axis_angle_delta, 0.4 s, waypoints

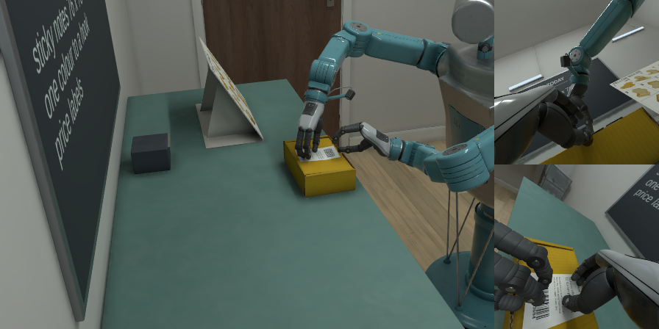R 648 2 899, 1 1 -100, 71 71 1, 31, tips 15 24 124, 21 70 125, 4 70 125. L 564 2 912, 83 -41 -37, -40 0 -92, 22, tips 16 -25 125, 21 -62 126, 4 -63 126. Base. Camera 1048 1342 1582, -14 -88 -46, -98 19 -6

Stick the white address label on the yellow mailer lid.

right position: 0.1 -0.2 -0.5; rotation: -0.62 0.77 -0.12 0.7; gripper: 3.2; thumb: -0.1 0.0 0.0; index: 0.0 0.1 0.0; middle: 0.0 0.2 0.1
left position: -0.9 1.1 1.1; rotation: -0.41 0.05 -0.91 4.9; gripper: 1.7; thumb: -0.1 -0.5 0.0; index: 0.0 0.0 0.0; middle: 0.0 0.0 0.0
base: 0.0 0.0 0.0
